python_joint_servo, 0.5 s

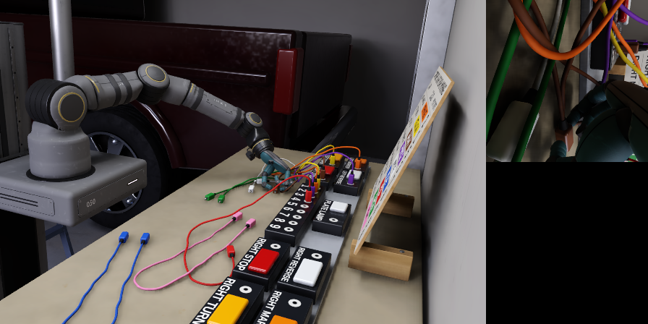R joints -77 79 -48 56 -4 54 40, 487 344 4, 10 -64 -77, 98 20 -4, 11, tips 14 22 91, 15 55 91, 5 36 62. Torso joints 565. Base. Camera 780 -757 432, -32 90 -29, 93 35 6
arm.servo_j([-1.347, 1.373, -0.844, 0.979, -0.074, 0.948, 0.690])
arm.gripper.move(0.011)
arm.move_thumb(0.014, 0.022, 0.091)
arm.move_index(0.015, 0.055, 0.091)
arm.move_middle(0.005, 0.036, 0.062)
torso.move(0.565)
base.move(0.000, 0.000, 0.000)

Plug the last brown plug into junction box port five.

arm.servo_j([-1.346, 1.376, -0.842, 0.975, -0.073, 0.949, 0.688])
arm.gripper.move(0.002)
arm.move_thumb(0.014, 0.028, 0.091)
arm.move_index(0.015, 0.050, 0.092)
